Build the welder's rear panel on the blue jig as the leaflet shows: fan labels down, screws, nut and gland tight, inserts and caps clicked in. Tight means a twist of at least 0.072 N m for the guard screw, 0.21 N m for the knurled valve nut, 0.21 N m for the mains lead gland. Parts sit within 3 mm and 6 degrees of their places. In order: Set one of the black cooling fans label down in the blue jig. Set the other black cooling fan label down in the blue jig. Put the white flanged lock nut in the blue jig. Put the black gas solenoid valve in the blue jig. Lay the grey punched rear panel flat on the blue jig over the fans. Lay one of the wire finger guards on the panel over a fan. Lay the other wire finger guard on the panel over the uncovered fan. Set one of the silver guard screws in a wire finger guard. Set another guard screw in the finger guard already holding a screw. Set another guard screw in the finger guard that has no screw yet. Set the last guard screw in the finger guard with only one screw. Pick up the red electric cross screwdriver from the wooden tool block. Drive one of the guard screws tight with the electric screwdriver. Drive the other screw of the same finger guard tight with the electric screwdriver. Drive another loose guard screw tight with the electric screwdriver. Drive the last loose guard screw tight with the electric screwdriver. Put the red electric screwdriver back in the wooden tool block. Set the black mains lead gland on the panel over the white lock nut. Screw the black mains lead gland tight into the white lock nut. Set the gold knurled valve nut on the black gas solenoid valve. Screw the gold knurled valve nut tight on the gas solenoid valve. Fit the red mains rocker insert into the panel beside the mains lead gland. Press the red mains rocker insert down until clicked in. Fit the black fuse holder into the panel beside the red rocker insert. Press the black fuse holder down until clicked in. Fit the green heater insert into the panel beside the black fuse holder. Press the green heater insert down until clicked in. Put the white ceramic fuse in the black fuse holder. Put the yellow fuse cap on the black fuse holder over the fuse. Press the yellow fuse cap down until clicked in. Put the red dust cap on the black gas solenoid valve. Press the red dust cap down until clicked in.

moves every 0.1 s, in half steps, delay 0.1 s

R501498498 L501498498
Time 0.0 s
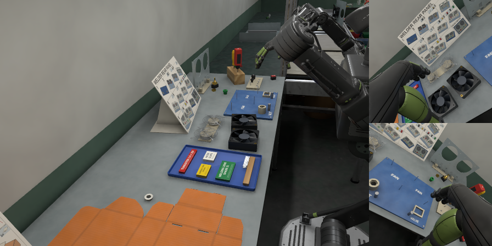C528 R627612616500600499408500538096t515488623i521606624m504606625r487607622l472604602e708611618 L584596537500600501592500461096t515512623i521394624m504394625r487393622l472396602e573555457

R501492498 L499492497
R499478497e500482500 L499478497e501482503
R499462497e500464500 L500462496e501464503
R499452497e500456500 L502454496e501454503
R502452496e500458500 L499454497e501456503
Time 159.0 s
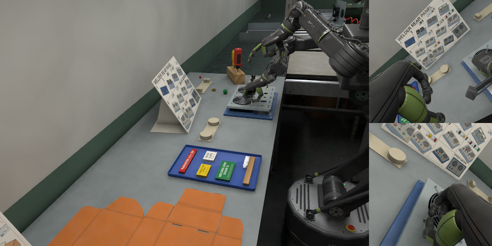C528 R572661591493600501407493536000t518535607i519554608m506544570r490541562l479539556e632605651 L583595548501600501594499466061t514494625i519469588m504368619r491467568l481466562e623574470

R502506501e503524497
R502504501e504522500
R502500501
hold
hold
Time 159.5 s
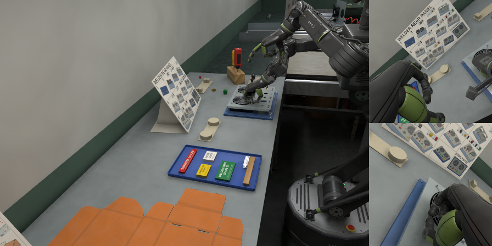C528 R572663591493600501407493536000t518535607i519554608m506544570r490541562l479539556e633610651 L583595548501600501594499466061t514494625i519469588m504368619r491467568l481466562e623574470

R504500502
hold
R504502502
Re502514496
hold
R502500501
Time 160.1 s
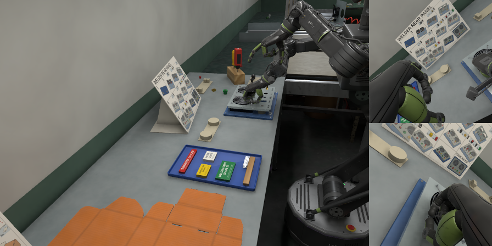C528 R572663591493600501407493536000t517535606i519554608m506544570r490541562l479539556e633611651 L583595548501600501594499466061t514494625i519469588m504368619r491467568l481466562e623574470

R502500501
hold
hold
R502496501
R502494501
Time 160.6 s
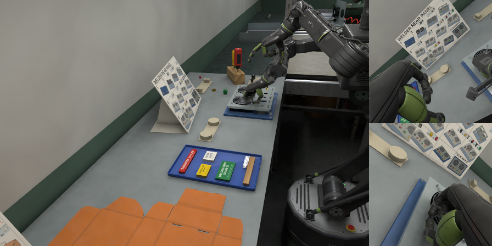C528 R572663591493600501407493536000t517535606i519554608m506544570r490541562l479539556e633611651 L583595548501600501594499466061t514494625i519469588m504368619r491467568l481466562e623574470

hold
R503496503
R503500503
R502502501
R502502501
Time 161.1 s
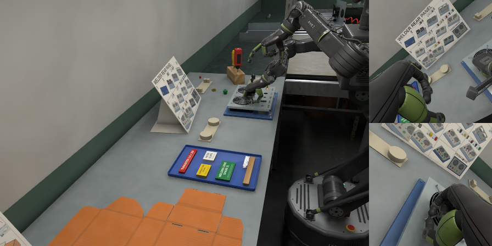C528 R572663592493600501407493536000t517535606i519554608m506544570r490541562l479539556e633611651 L583595548501600501594499466061t514494625i519469588m504368619r491467568l481466562e623574470

hold
hold
R504498502
R504494502
R503492499
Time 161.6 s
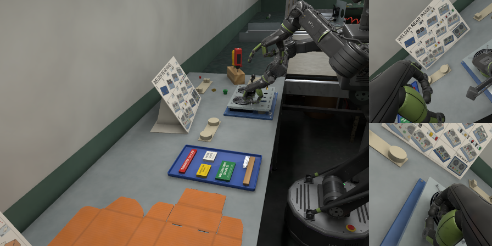C528 R572663591493600501407493536000t517535606i519554608m506544570r490541562l479539556e633611651 L583595548501600501594500466061t514494625i519469588m504368619r491467568l481466562e623574470

hold
R503498499
R504500500
R504502500
R502502501
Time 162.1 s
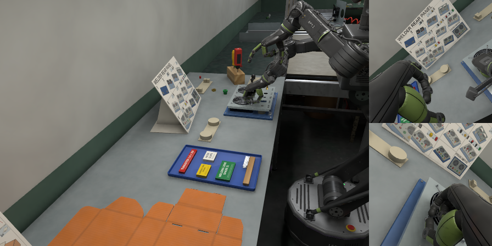C528 R572663591493600501407493536000t517535606i519554608m506544570r490541562l479539556e633611651 L583595548501600501594499466061t514494625i519469588m504368619r491467568l481466562e623574470

R502502501
hold
hold
hold
Rt500501500i500499500
Rt500500499i500499500
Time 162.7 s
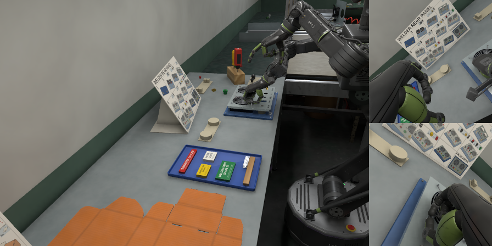C528 R572664591493600501407493536000t517535606i519554608m506544570r490541562l479539556e633612650 L583595548501600501594499466061t514494625i519469588m504368619r491467568l481466562e623574470

Rt500498500i500502500
Rt500495500i500504499
Ri499509499m500500501r500500501l500500501
Rt500498500i499507500m500500502r500500502l500500502
hold
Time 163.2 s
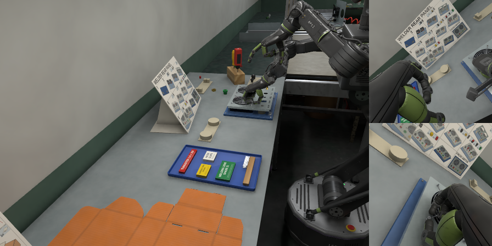C528 R572663591493600501407493536005t517531606i519558607m506544570r490541563l479539556e633612650 L583595548501600501594499466061t514494625i519469588m504368619r491467568l481466562e623574470

Rt500501500m500500502r500500502l500500502
Rm500500502
Rr500499501
R504492502m500500502l500500501
R504480502r500500501
R502472501
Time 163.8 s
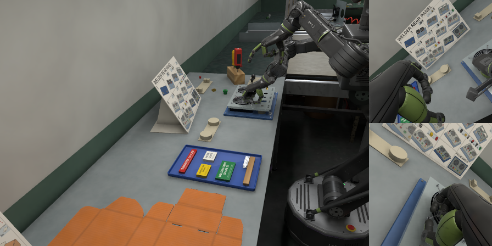C528 R572663591493600501407493536006t517531606i518562608m507543574r490540566l479539559e633612650 L583595548501600501594499466061t514494625i519469588m504368619r491467568l481466562e623574470

R502472501
R502478501
hold
hold
hold
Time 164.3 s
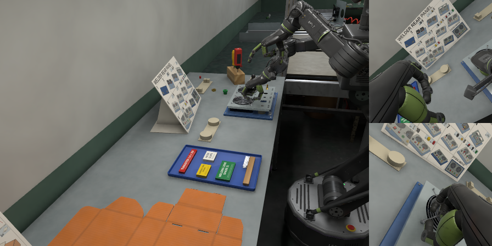C528 R572658591493600501407493536006t517531606i518562608m507543574r490540566l479539560e632609651 L583595548501600501594499466061t514494625i519469588m504368619r491467568l481466562e623574470

R504498502
R503496503
R502488514
R503478532
R505482562
R505490590e524490573
R505500605e532490583
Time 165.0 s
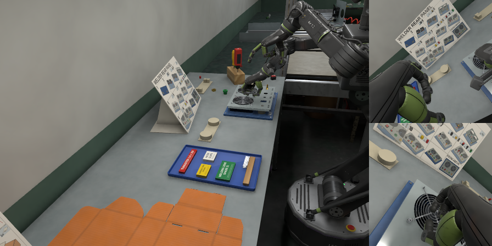C528 R573655600493600501407493536006t517531606i518562608m507543574r490540566l479539560e634608657 L583595548501600501594499466061t514494625i519469588m504368619r491467568l481466562e623574470

R505502610501500498500
R505504610
R506502608
R510504608e553498571
R516504609501500498500e557492568
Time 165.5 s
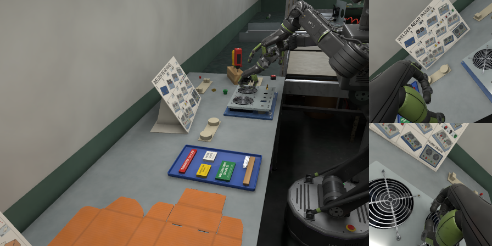C528 R574656629494600501407494536006t517531606i518562608m507543574r490540566l479539560e645607679 L583595548501600501594499466061t514494625i519469588m504368619r491467568l481466562e623575470

R525504608e564492567
R536506604e568496562
R544504601e577494562
R551504596501500498500
R556504594
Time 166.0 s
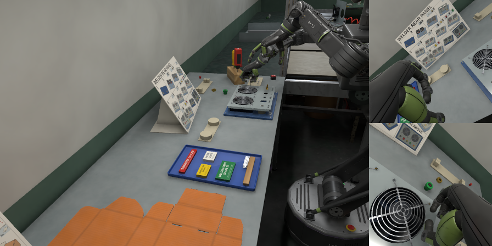C528 R582658657495600502407494536006t517531606i518562608m507543574r490540566l479539560e663605697 L583595549501600501594499466061t514494625i519469588m504368619r491467568l481466562e623575470

R560506591499500497500
R562506590
R561506587e591484533
R556518580
R545530569501500498500
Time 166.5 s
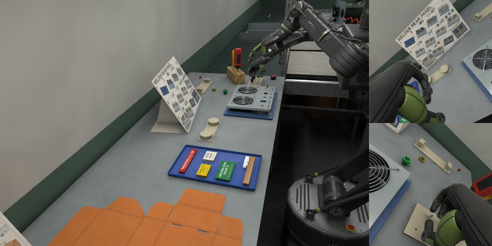C528 R598660682496600501407496536006t517531606i518562608m507543574r490540566l479539560e688603709 L583595549501600501594499466061t514494625i519469588m504368619r491467568l481466562e623575470

R531538543
R514534517
R505522504
hold
R501498498
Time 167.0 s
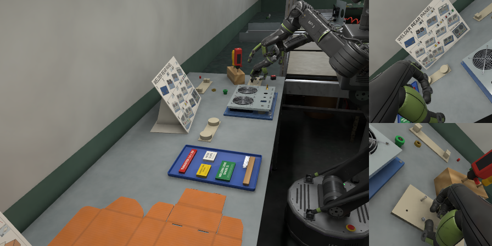C528 R604668690497600501407497536006t517531606i518562608m507543574r490540566l479539560e697605710 L583595549501600501594499466061t514494625i519469588m504368619r491467568l481466562e623575470

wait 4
R501498498
hold
R501498498
hold
hold
R500510500
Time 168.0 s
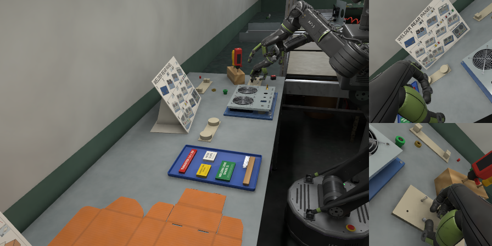C528 R604668689497600502407497536006t517531606i518562608m507543574r490540566l479539560e697605710 L583595549501600501594499466061t514494625i519469588m504368619r491467568l481466562e623575470

R499524502
R498528504
R499524502
R500512500
hold
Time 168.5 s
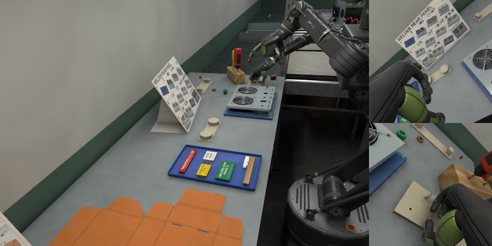C528 R603674690497600502407497536006t517531606i518562608m507543574r490540566l479539560e695607710 L583595549501600501594499466061t514494625i519469588m504368619r491467568l481466562e623575470

hold
R503498499t500505500i500495500
hold
Ri501495500
Ri501495500
Rt500497500i501495500
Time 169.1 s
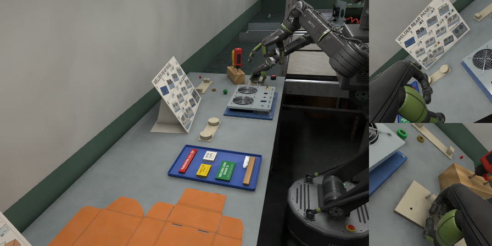C528 R603674690497600502407497536000t517536606i519557608m507543574r490540566l479539560e695607710 L583595549501600501594499466061t514494625i519469588m504368619r491467568l481466562e623575470

Rt500496500i500495500
Rt500500499i500499499m500500499
Rt500503499i500499499m500500498r500500498l500500498
Rm500500497r500500497
Rm500500497l501500497
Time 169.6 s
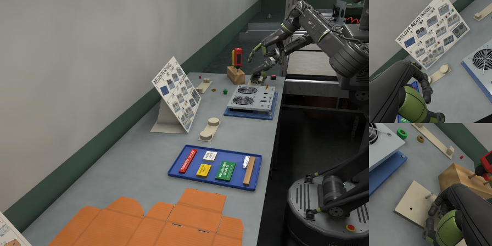C528 R603674690497600502407497536000t517535606i519554608m507544573r490540565l478539559e695607710 L583595549501600501594499466061t514494625i519469588m504368619r491467568l481466562e623575470

Ri500498499m500500497r500500497
hold
Rl500501499
hold
hold
R503494499
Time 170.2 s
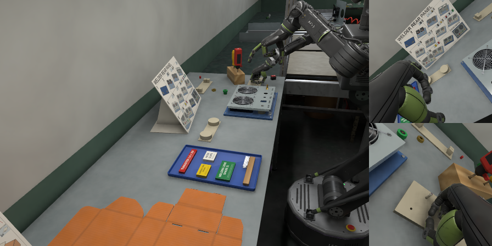C528 R603674690497600502407497536000t517535606i519554608m507544570r490540562l479540556e695607710 L583595549501600501594499466061t514494625i519469588m504368619r491467568l481466562e623575470

R503492499
R500490500
R500490500
hold
hold
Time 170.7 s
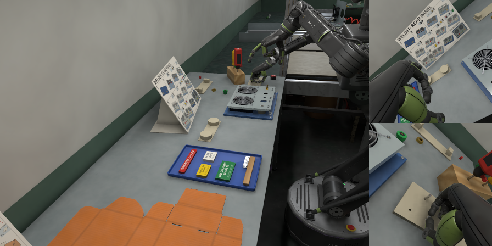C528 R603673690497600502407497536000t517535606i519554608m507544570r490540562l479540556e696607710 L583595549501600501594499466061t514494625i519469588m504368619r491467568l481466562e623575470

hold
R502492501
R502486501
R503484499
R503484499
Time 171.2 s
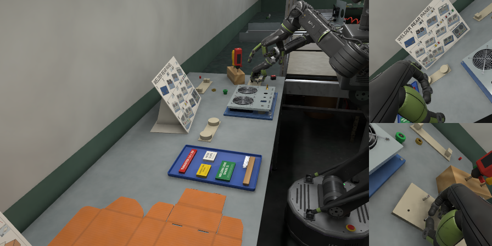C528 R603671690497600502407496536000t517535606i519554608m507544570r490540562l479540556e696606710 L583595549501600501594499466061t514494625i519469588m504368619r491467568l481466562e623575470

R503472499
R501456498
R496430494e497470503
R490412484
R473422459
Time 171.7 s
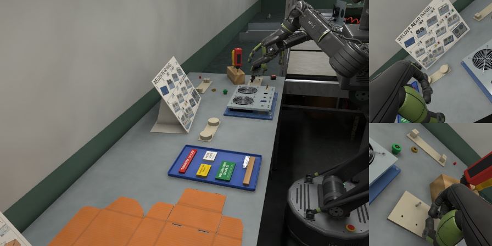C528 R602659689496600502407496536000t517535606i519554608m507544570r490540562l479540556e696602711 L583595549501600500594499466061t514494625i519469588m504368619r491467568l481466562e623575470

R454446433
R441472418
R437490412
R436496409
R436498409e402502449
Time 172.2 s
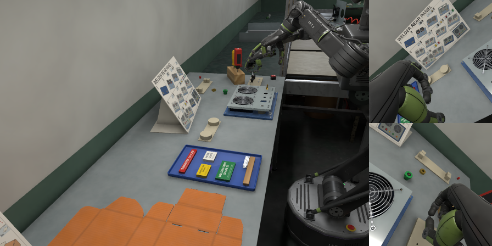C528 R588649670497600501407497536000t517535606i519554608m507544570r490540562l479540556e678600706 L583595549501600500594499466061t514494625i519469588m504368619r491467568l481466562e623575470

R439498413e410496446
R439498413
R438500410
R436498409
R438500414
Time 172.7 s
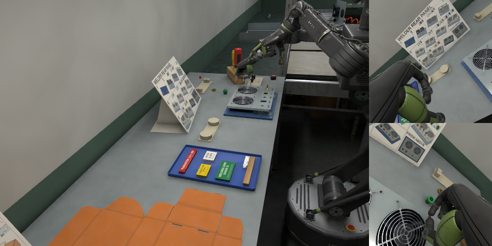C528 R570650646497600502407497536000t517535606i519554608m507544570r490540562l479540556e654601690 L583595548501600501594499466061t514494625i519469588m504368619r491467568l481466562e623575470

R440502415e435502415
R448516426e446502420
R460532442
R477542468
R492536488
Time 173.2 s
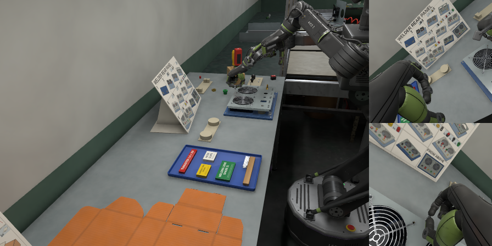C528 R556655626498600502407497536000t517535606i519554608m507544570r490540562l479540556e638603669 L583595548501600501594499466061t514494625i519469588m504368619r491467568l481466562e623575470

R500522500
hold
hold
hold
hold
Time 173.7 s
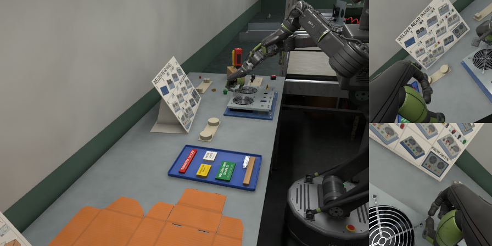C528 R555659626497600502407496536000t517535606i519554608m507544570r490540562l479540556e638606667 L583595548501600501594500466061t514494625i519469588m504368619r491467568l481466562e623575470

hold
R503498503
R505498504
hold
hold
hold
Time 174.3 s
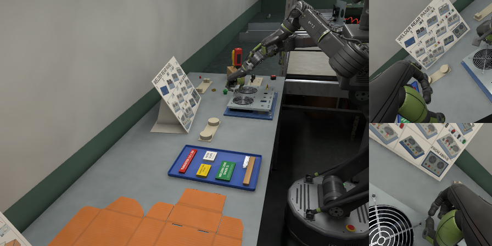C528 R555659626497600502407496536000t517535606i519554608m507544570r490540562l479540556e638606667 L583595548501600501594499466061t514494625i519469588m504368619r491467568l481466562e623575470

R505502498497500497500
R509506495494500495500
R509508495491500496500
R508506497493500497500
hold
hold
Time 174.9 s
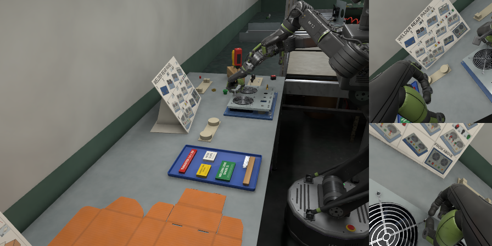C528 R556661625500600497407501536000t517535606i519554608m507544570r490540562l479540556e638607668 L583595548501600501594499466061t514494625i519469588m504368619r491467568l481466562e623575470

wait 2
R504496502
R504498502
R504500502498500499500
hold
R502498501500500500500
R502498501
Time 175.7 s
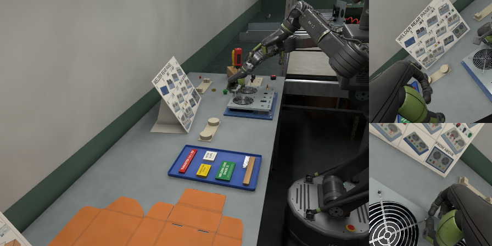C528 R557661625501600496407502536000t517535606i519554608m507544570r490540562l479540556e638608668 L583595548501600501594499466061t514494625i519469588m504368619r491467568l481466562e623575470

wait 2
R504500502
R504504502
R503506503
R501504503
hold
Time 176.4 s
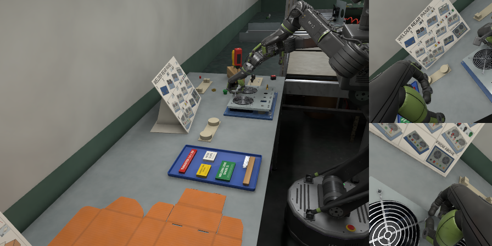C528 R557663625501600496407502536000t517535606i519554608m507544570r490540562l479540556e638608668 L583595548501600501594499466061t514494625i519469588m504368619r491467568l481466562e623575470

hold
hold
hold
R504500500
R504502500
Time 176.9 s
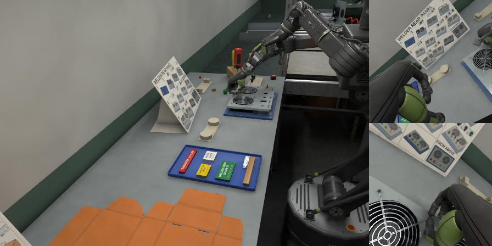C528 R557663625501600496407502536000t517535606i519554608m507544570r490540562l479540556e638608668 L583595548501600501594499466061t514494625i519469588m504368619r491467568l481466562e623575470

R502502501
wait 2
R504498502
hold
Rt500501499
R502498501t500501500i500499500
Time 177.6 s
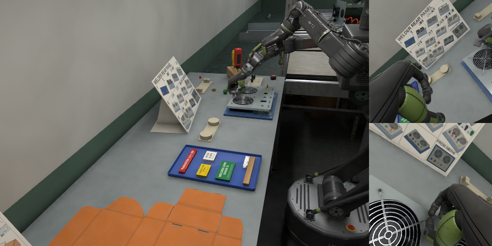C528 R557664625501600496407502536000t517535606i519554608m507544570r490540562l479540556e638609668 L583595548501600501594499466061t514494625i519469588m504368619r491467568l481466562e623575470

Rt500499500i500501500
Rt500496501i500504500
Rt500494501i499506500
Rt500498500i499508500m500500502r500500502l500500502
Rl500499502
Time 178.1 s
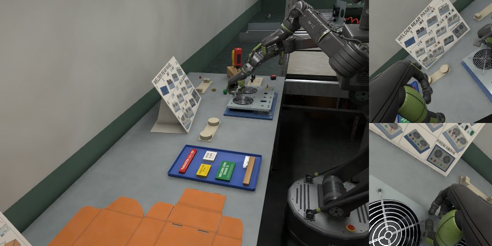C528 R557664625501600496407502536004t517531607i519557608m507544570r490540562l479540556e638609667 L583595548501600501594499466061t514494625i519469588m504368619r491467568l481466562e623575470

Rm500500502l500499503
Rm500500502r500500502
Rm499500502
R504496502r500500502
R504486502m500500501
R502476501m500500501
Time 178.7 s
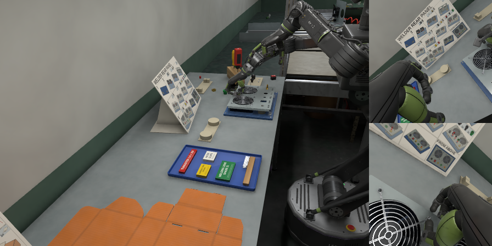C528 R557664625501600496407502536007t517531607i518563608m506543573r491540565l479539559e638609667 L583595548501600501594499466061t514494625i519469588m504368619r491467568l481466562e623575470

R502472501
R504474502
R504484502
hold
R502498501
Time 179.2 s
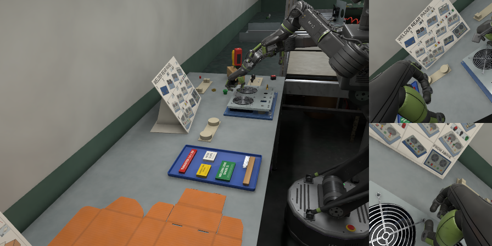C528 R557658625501600496407502536007t517531607i518563608m506543574r491540566l479539559e638606668 L583595548501600501594499466061t514494625i519469588m504368619r491467568l481466562e623575470

hold
R504496502
R510486511502496501500
R518478524502490501500
R533482548501482503500e534486560
R547492570499474502500
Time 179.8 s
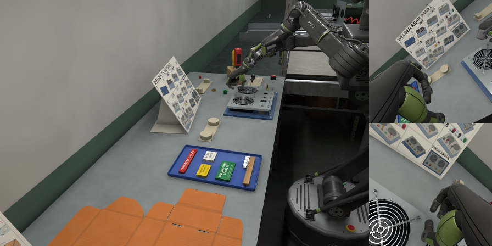C528 R559656628500600497405501531007t517531607i518563608m506543574r490540566l479539559e640605671 L583595548501600501594499466061t514494625i519469588m504368619r491467568l481466562e623575470

R557498583499468502500
R560504585502464501500
R561504587502464501500
R560504585502464501500e587492570
R560506585499464502500
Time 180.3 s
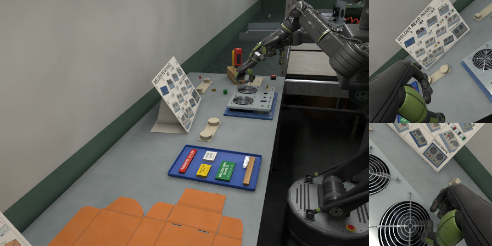C528 R574656650500600498400500501007t517531607i518563608m506543574r491540566l479539559e658605693 L583595549501600501594499466061t514494625i519469588m504368619r491467568l481466562e623575470

R559506587499466502500
R558506586501466503500
R559504588502464501500
R559504587500464500500
R559506587499464502500
